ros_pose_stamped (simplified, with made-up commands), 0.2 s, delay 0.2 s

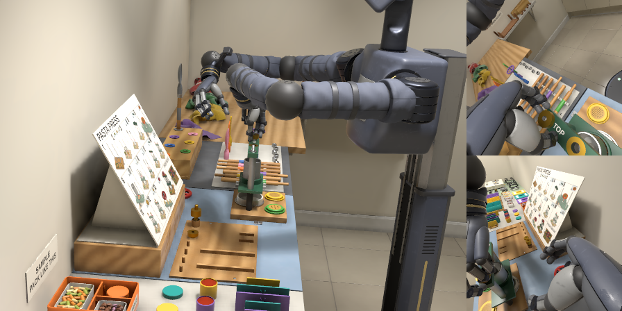R 502 -243 1056, -42 53 -73, 78 62 0, 62, tips 14 8 124, 24 85 125, 6 85 125, -10 40 66, -22 39 60. L 398 -135 1015, 0 0 -100, 56 83 1, 38, tips 15 -20 125, 24 -73 125, 6 -73 125, -10 -40 66, -21 -39 59. Base. Camera 717 1595 1521, -14 -94 -31, -99 13 6
right_pose: {position: {x: 0.5022, y: -0.2433, z: 1.0561}, orientation: {x: -0.403, y: -0.839, z: -0.160, w: 0.329}}
right_gripper: {position: 0.0621}
right_thumb: {thumb_x: 0.0145, thumb_y: 0.0079, thumb_z: 0.1245}
right_index: {index_x: 0.0241, index_y: 0.0847, index_z: 0.1254}
right_middle: {middle_x: 0.0061, middle_y: 0.0851, middle_z: 0.1254}
right_ring: {ring_x: -0.0101, ring_y: 0.0403, ring_z: 0.0657}
right_little: {little_x: -0.0216, little_y: 0.0395, little_z: 0.0595}
left_pose: {position: {x: 0.3983, y: -0.1346, z: 1.0145}, orientation: {x: 0.293, y: 0.956, z: 0.002, w: 0.001}}
left_gripper: {position: 0.0378}
left_thumb: {thumb_x: 0.0154, thumb_y: -0.0203, thumb_z: 0.1245}
left_index: {index_x: 0.0239, index_y: -0.0731, index_z: 0.1252}
left_middle: {middle_x: 0.0059, middle_y: -0.0730, middle_z: 0.1251}
left_ring: {ring_x: -0.0098, ring_y: -0.0400, ring_z: 0.0661}
left_little: {little_x: -0.0212, little_y: -0.0395, little_z: 0.0591}
base: {forward: 0.0000, left: 0.0000, turn_left: 0.000}

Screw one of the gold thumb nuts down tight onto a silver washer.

right_pose: {position: {x: 0.5022, y: -0.2438, z: 1.0570}, orientation: {x: -0.403, y: -0.839, z: -0.160, w: 0.328}}
right_thumb: {thumb_x: 0.0145, thumb_y: 0.0075, thumb_z: 0.1245}
right_index: {index_x: 0.0240, index_y: 0.0849, index_z: 0.1254}
right_middle: {middle_x: 0.0061, middle_y: 0.0853, middle_z: 0.1254}
right_ring: {ring_x: -0.0101, ring_y: 0.0404, ring_z: 0.0655}
right_little: {little_x: -0.0211, little_y: 0.0395, little_z: 0.0593}
left_pose: {position: {x: 0.3971, y: -0.1342, z: 1.0162}, orientation: {x: -0.004, y: 1.000, z: -0.003, w: -0.001}}
left_gripper: {position: 0.0379}
left_thumb: {thumb_x: 0.0156, thumb_y: -0.0202, thumb_z: 0.1245}
left_index: {index_x: 0.0239, index_y: -0.0728, index_z: 0.1251}
left_middle: {middle_x: 0.0057, middle_y: -0.0732, middle_z: 0.1251}
left_ring: {ring_x: -0.0099, ring_y: -0.0400, ring_z: 0.0659}
left_little: {little_x: -0.0217, little_y: -0.0395, little_z: 0.0584}
base: {forward: -0.0001, left: 0.0000, turn_left: 0.000}
